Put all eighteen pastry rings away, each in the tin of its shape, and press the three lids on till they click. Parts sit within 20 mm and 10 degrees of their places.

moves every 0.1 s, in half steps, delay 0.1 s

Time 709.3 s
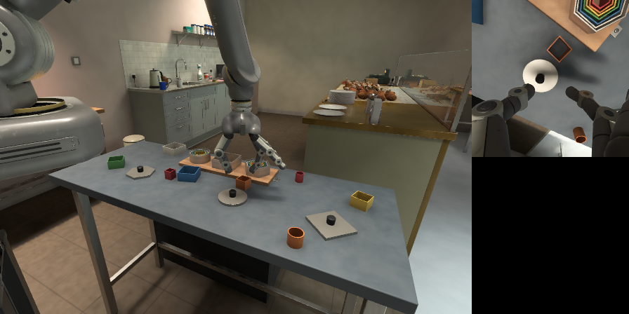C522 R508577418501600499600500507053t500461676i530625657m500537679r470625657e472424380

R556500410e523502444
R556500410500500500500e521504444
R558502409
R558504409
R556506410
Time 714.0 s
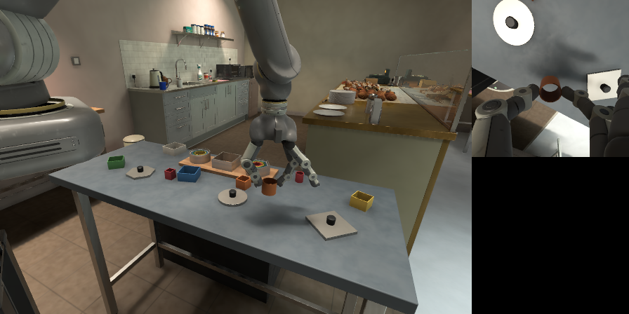C522 R520572398500600500600500507035t500470676i530613666m500528678r470610668e473421367

R445500588
R445500588e485500546
R445498588
R447498589
R447500589502500501500
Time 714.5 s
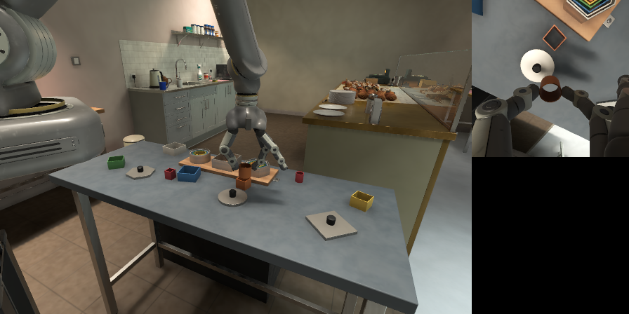C522 R505572422500600500600500507035t500470676i530613666m500528678r470610668e468421382

R445502588
R446500586
R446498586
R445500588
R447500589
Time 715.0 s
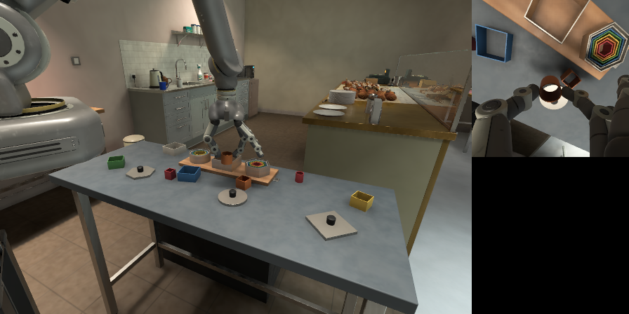C522 R490572447500600500600500507035t500470676i530613666m500528678r470610668e461424397

R445500588e480518548
R445500588e480520548
R445500588e477522550
R445502588e477526550
R448506587
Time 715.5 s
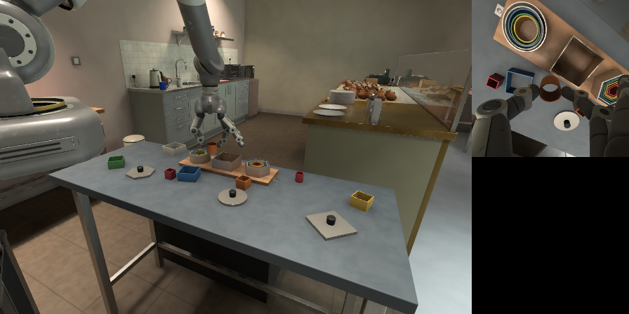C522 R474572472500600500600500507035t500470676i530613666m500528678r470610668e455430411

R451510582
R459516567
R469522549
R481522528
R492518512
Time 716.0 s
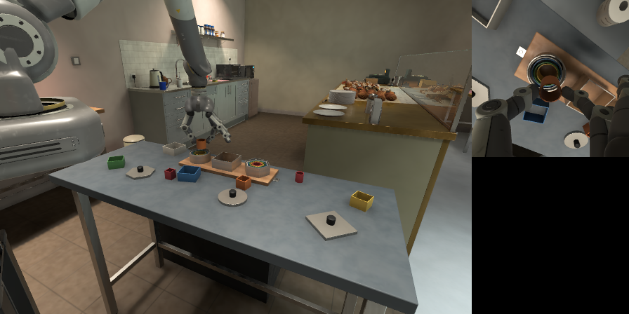C522 R463577490500600500600500507035t500470676i530613666m500528678r470610668e450438422

hold
R500502500
hold
hold
R498510499
R496522499499500498500
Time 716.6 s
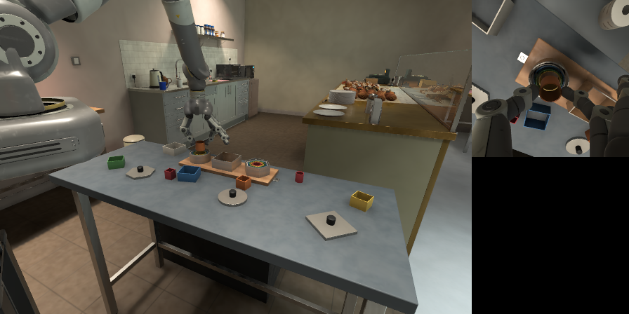C522 R463578491500600501600500507035t500470676i530613666m500528678r470610668e450439423

R496530499
R499530502499500496500
R502524501
R500514500
R500506500
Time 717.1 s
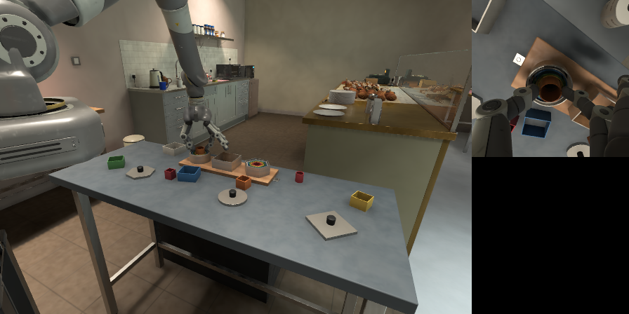C522 R462586491502600499600498507035t500470676i530613666m500528678r470610668e449443426

hold
hold
Rt500501500m500497499
Rt500499500m500499500
Rt500498500m500502500
Rt500497500m500503500
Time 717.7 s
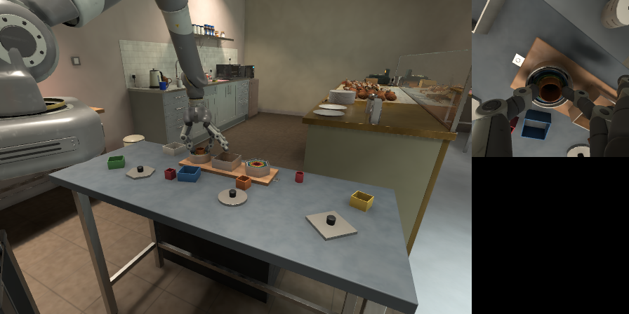C522 R462586491502600500600498507037t500469676i530613666m500529678r470610668e449443426

hold
hold
Ri500502498r500503498
Ri500506495r500508494
Ri500509493r500511492
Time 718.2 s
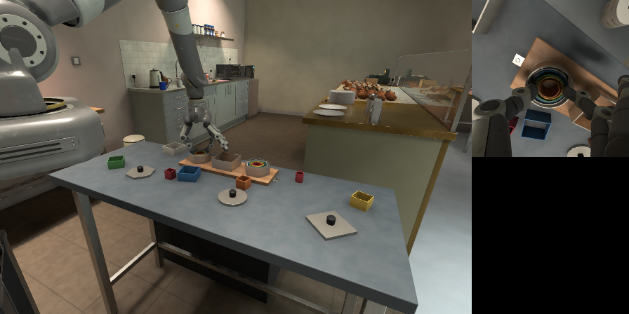C522 R462586491502600500600498507041t500467676i530615665m500531678r470613666e449443426

Ri500508493r500510492
Rt500499500i500506495r500507494
R501494498r500504497
R501482498i500505496r500503498
R514470494i500503497
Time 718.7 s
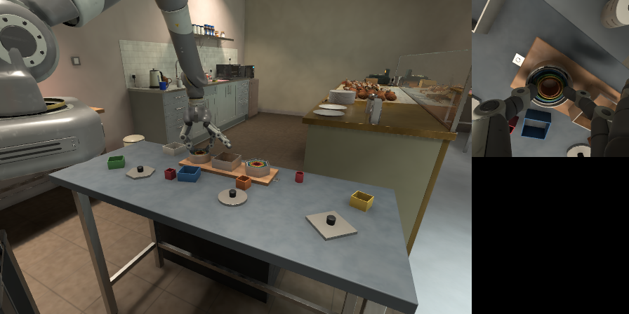C522 R462585491502600500600498507042t500466676i530623658m500531678r470624657e449442426

R540462483
R567468472499500502500
R587482465e551494463
R595496461
R597500460
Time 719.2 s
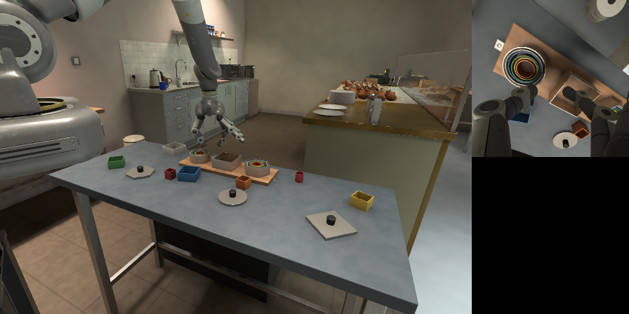C522 R481578483502600500600498507042t500466676i530625657m500531678r470625657e458439417

R597500462
R597500460
R597500460499500502500
R597500460
R597500460
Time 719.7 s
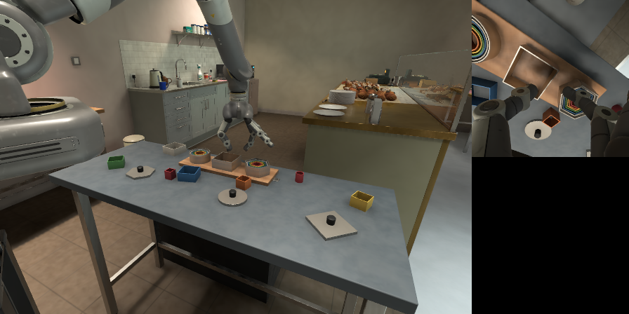C522 R508578472500600499600500507042t500466676i530625657m500532678r470625657e471443409

R597500462
R595500461e545526467
R597500460
R597504460502500501500
R597506462
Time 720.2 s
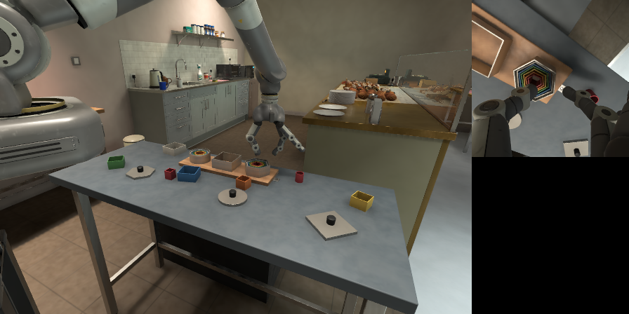C522 R535579461500600500600500507042t500466676i530625657m500532678r470625657e483451401

R595512461
R592518462
R579526467
R559532476
R537532486500500500500
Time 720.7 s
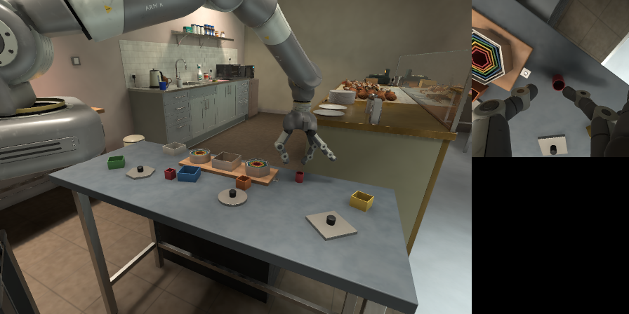C522 R557584452499600500600501507042t500466676i530625657m500532678r470625657e492466397

R519526493
R507516498
hold
R500500500
hold
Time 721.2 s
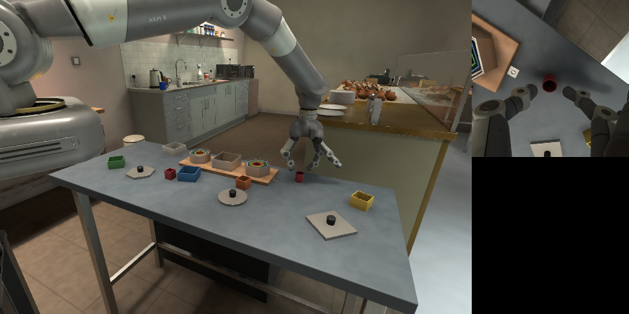C522 R560588451499600500600501507042t500466676i530625657m500532678r470625657e493470397

hold
R500506500t500501500m500498500
R500516500501500498500t500503500i500495504m500495499r500497502
R500524500t500501500i500500501m500498500r500499500
R498524499t500503500i500496503m500496499r500498502
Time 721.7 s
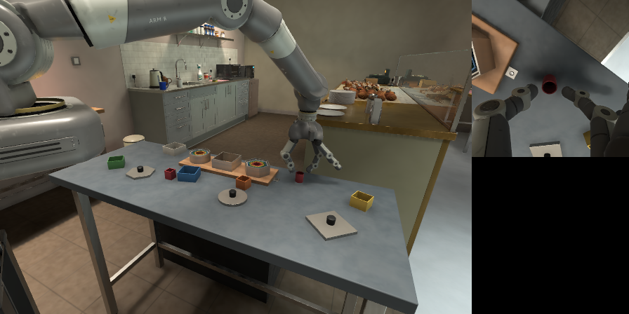C522 R560591451500600500600500507038t500468676i530622659m500529678r470622659e494472397

R498518499t500501500i500502498m500499500r500502498
R500510500t500503499i500497502m500496499r500497503
Rt500501500i500503497m500501500r500501499
Ri500503498m500502501r500505496
R500500500i500503498r500505496
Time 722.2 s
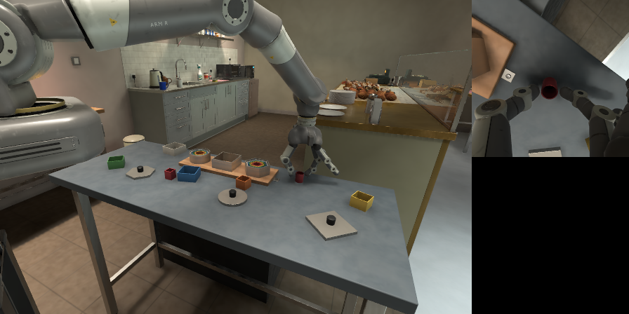C522 R560594451500600500600500507035t500469675i530623657m500527677r470622660e494473398

Ri500501499r500503497
Rt500503500m500496500
Rt500504501m500494500
Rr500502498
Rt500504500m500495500
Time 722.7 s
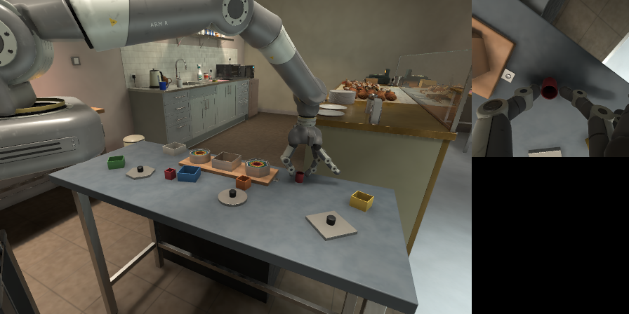C522 R560594451500600500600500507029t500472676i530624657m500524678r470622660e494474398

Rm500499500
Rt500503499i500499502m500495498r500501499
R500498500i500497503r500499501
R500488500t500504499i500494505m500494498r500497502
R498470499i500493506m500495499r500497502
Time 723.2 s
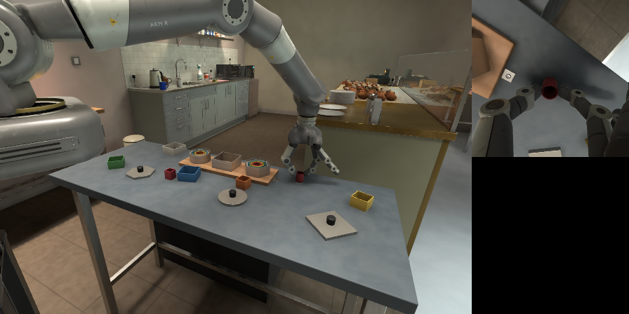C522 R560593451500600500600500507026t500473676i530622659m500522678r470620661e494473398

R493444502i500492506
R481424507i500493505r500494504
R453426519t500503499i500494505r500493505
R425438530e466424503
R408460538e462434510
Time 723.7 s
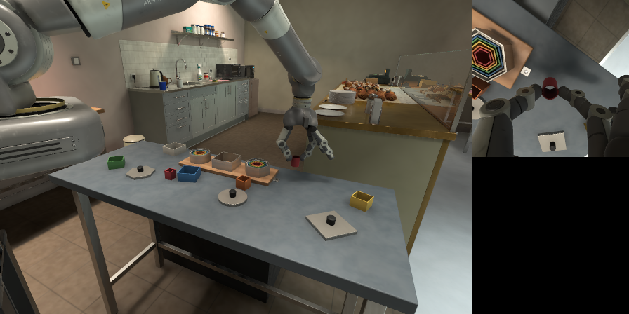C522 R550576455500600501600499507026t500474676i530613666m500523678r470612667e488455397

R403476540i500501499e460446517
R398490541i500503497e460456522
R398496543e460464524
R398500541i500499500e461470526
R398500541i500496503e461474526
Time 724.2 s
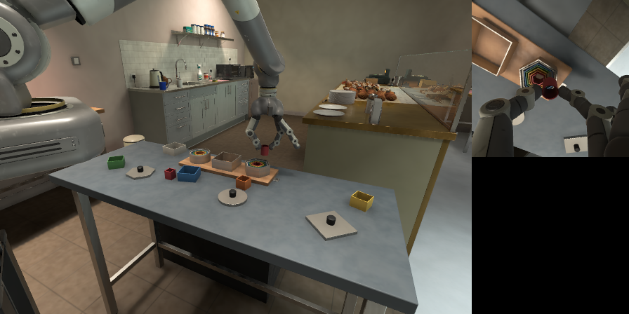C522 R522573466501600500600499507026t500474676i530614665m500523678r470611668e476443403

R398500541e459478527
R398500541e457480527
R399500539e458482529
R400498542e458484529
R400500542e456488529
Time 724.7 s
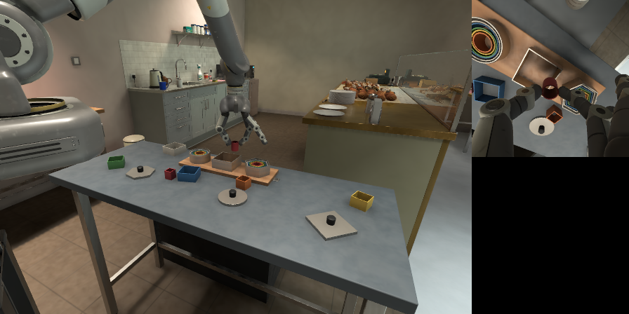C522 R494573478500600500600500507026t500474676i530610668m500523678r470611668e464437411

R398500541e454492530
R399502539e456496531
R405508539e457500531
R420514533e466506532
R436520525e476510526
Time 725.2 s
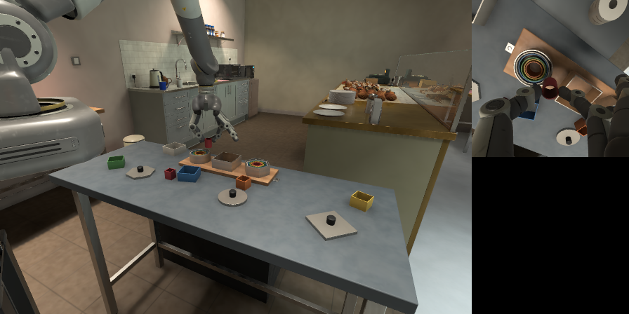C522 R468574488500600500600500507026t500474676i530610668m500523678r470611668e452436419

R463520514
R484518506500500500500
R495510503
hold
hold
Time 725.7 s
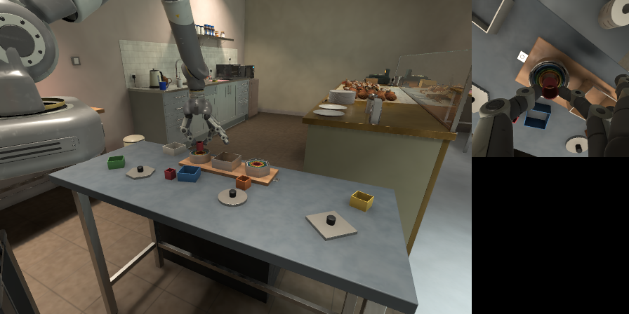C522 R462578491501600500600499507026t500474676i530610668m500523678r470611668e450438422

hold
R501510498
R499524498
R498532499
R500530500501500498500
R500524500
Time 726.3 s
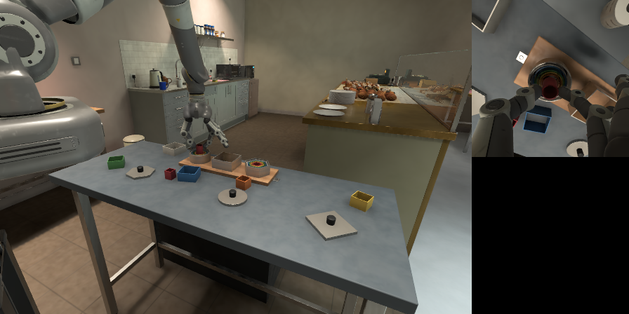C522 R462583490500600500600500507026t500474676i530610668m500523678r470611668e450442425

R500514500
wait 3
Rt500501499m500497499
Rt500499500m500499500
Rt500498500m500502500
Rt500497500m500503500
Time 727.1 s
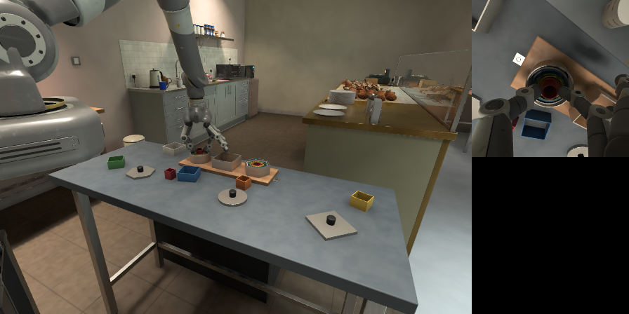C522 R462586490501600500600499507027t500473676i530610668m500523678r470611668e450443426

Rm500503500
Ri500502499m500503500r500502499
Ri500507495r500507495
Ri500508494r500507495
Ri500508493r500508494
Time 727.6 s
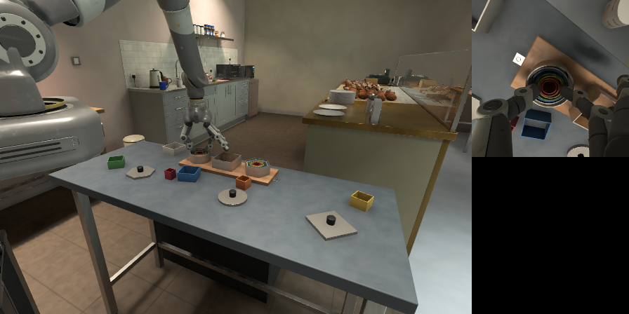C522 R462586490501600500600499507033t500470676i530615665m500527678r470616664e450443426

Ri500507494r500507494
Ri500506495r500506495
Rt500501500
Ri500503498
R500494500t500492500m500508500r500501499
R499482502t500483500m500517500
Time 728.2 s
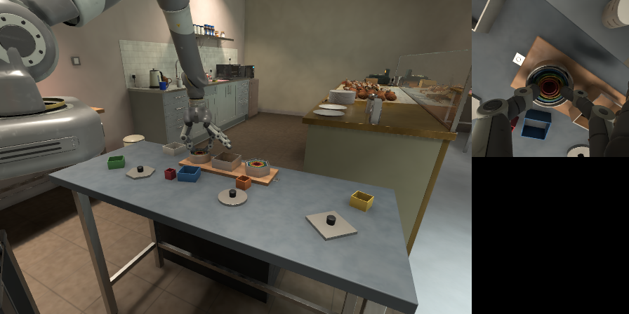C522 R462586490501600500600499507033t500471676i530624657m500527678r470624657e450443425

R483474516500506500500t500476500m500524500
R458474538500518500500t500477500m500522500
R438482557500528500500
R431494565500534500500
R431500565500536500500e454528535
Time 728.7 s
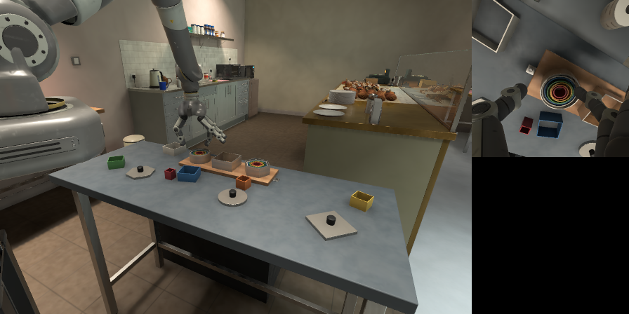C522 R452581500501600500600499491087t500445676i530625657m500554679r470625657e440443430

R434500562502536501500
R434504562501538502500
R431510563499538502500
R437518559500534500500
R446526549502528501500
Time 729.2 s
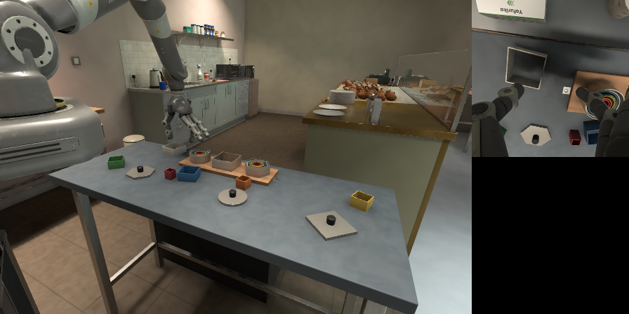C522 R433582517500600499590500456090t500442676i530625657m500555679r470625657e427454440

R466528532502520501500
R485526516502512501500
R496518505
hold
R500500500
